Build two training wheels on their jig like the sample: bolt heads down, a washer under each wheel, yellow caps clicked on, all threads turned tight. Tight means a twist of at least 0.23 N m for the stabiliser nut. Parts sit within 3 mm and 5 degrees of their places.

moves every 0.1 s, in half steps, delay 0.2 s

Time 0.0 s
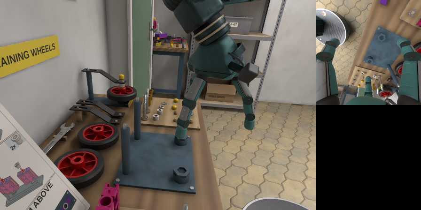C525 R527549344500600500403500525148t500416653i573542653m427542653e571473367

hold
R500494500
R500482500e500482500
R500466500e500468500
R501452502e499446498
R501444502e496424498
R500446500e496434498
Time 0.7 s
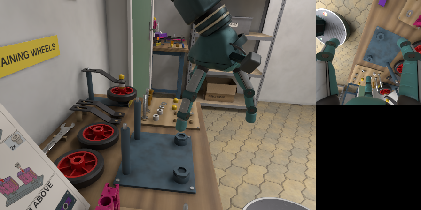C525 R527544344500600500403500525148t500416653i573542653m427542653e571469367

R502458499e499452498
R502462499e500460500
R500460500e500464500
R500464500e504480502
R501476502e505496503
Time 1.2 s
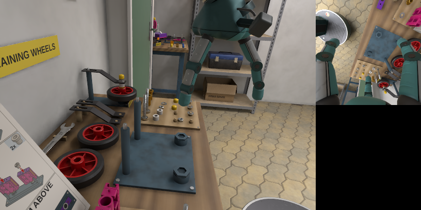C525 R527532344500600500403500526148t500416653i573542653m427542653e570454367

hold
hold
hold
hold
hold
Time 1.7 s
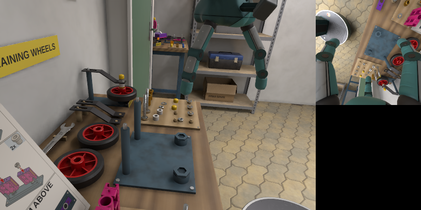C525 R528527344500600500403500525148t500416653i573542653m427542653e571451368

hold
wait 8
R482498510505512506500t500504500i496498500m504498500
R466494522509524511500t500510500i492495500m508495500
R454492532510534515500t500512500i490494500m510494500e492486515
R445490537513540518500t500510500i491495500m509495500e499506517
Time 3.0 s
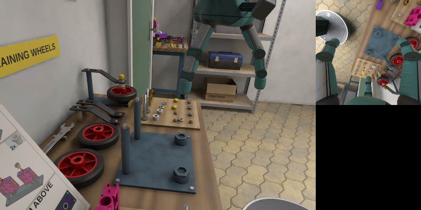C525 R526527345498600501404498528148t500417653i572541653m428541653e571451368

R442486543513546521500t500507500i491495500m509495500e497522521
R443484547513552521500t500505500i491495500m509495500e497516521
R444482549511554519500t500505500i491495500m509495500e499500523
R449486548509554519500t500506500i491495500m509495500e494498521
R453486549506554519500t500507500i490494500m510495500e494504521
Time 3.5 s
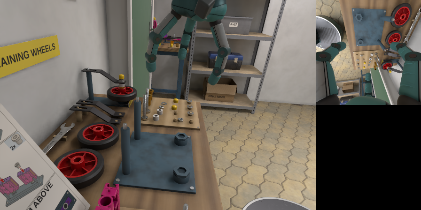C525 R512524355486598515423479560116t500432653i557533653m443533653e570453373

R457486548505556517500t500508500i490494500m510494500e494504521
R463492549503556516500t500508500i490494500m510494500
R467494547502556514500t500508500i490494496m510494496
R473498545499558511500t500508500i490494491m510494491
R477502544496558511500t500508500i490494487m510494487
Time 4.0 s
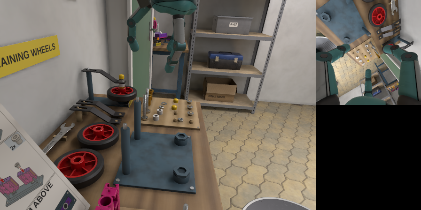C525 R502521367483594528461467586091t500441653i544526653m456526653e569454378

R482506543494556511500t500511496i490494487m510494487
R484512543494556511500t500512491i491495492m509495492
R486516539492556509500t500512488i491495496m509495496
R491522535488556508500t500512488i495497499m505497499
R493524535485556508500t500510492i495497500m505497500
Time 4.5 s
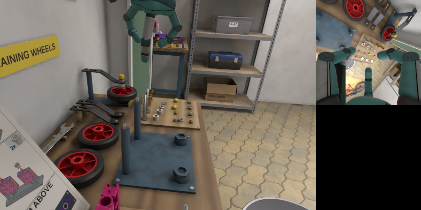C525 R496521379490594533512468594055t500456651i528516638m472516638e569457384

R495528534485556508500t500508496i497498500
R498534531485556508500t500506499
R498536528484554506500t500505500
R498538525481554506500t500505500
R499538523480552507500
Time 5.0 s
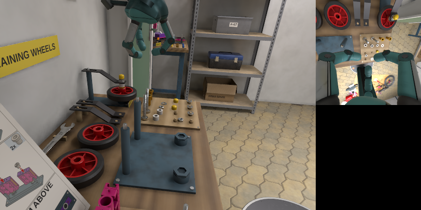C525 R494528389500597524563482576031t500473637i519511637m480511637e571463390

R500536521481548506500
R500532518483542505500
R499526514484536506500
R499522511487528506500
R498512507493516504500
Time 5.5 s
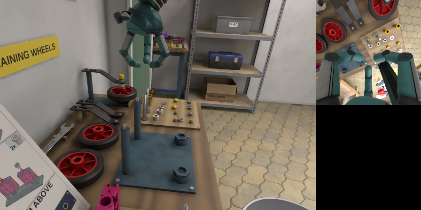C525 R494538394502600506591495542027t500478637i519511636m481511637e574470395

hold
hold
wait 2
R501500502 B500500501
R501500507 B500500503
R501500510500502500500 B500500507
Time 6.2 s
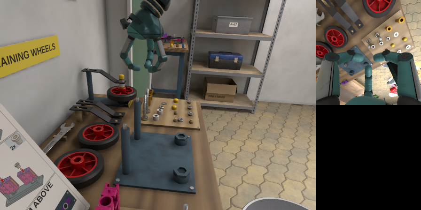C525 R493541395500600500595500530027t500478637i519511636m481511637e576473397

R501500513 B500500511
R502500514500504500500 B500500514
R502500520 B500500517
R501500528500504500500 B500500519
R500500537500506500500 B500500521
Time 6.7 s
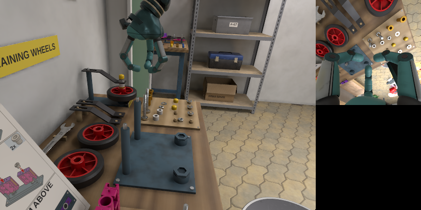C525 R493541393500600500595500531027t500478637i519511636m481511637e576474395

R501500544500508500500 B500500522
R502500548500508500500 B500500523
R502500551500508500500 B500500523
R502500551500508500500 B500500523
R504500553500508500500 B500500522
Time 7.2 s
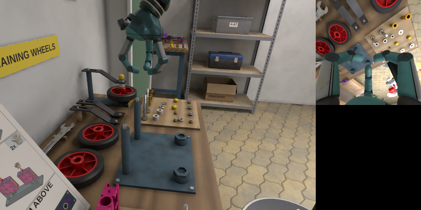C525 R493541390500600500594500533027t500478637i519511636m481511637e575474393

R504500553500508500500 B500500520
R502500551500508500500 B500500517
R500500548500508500500 B500500515
R500500543502508499500 B500500512
R500498537502506499500 B500500509
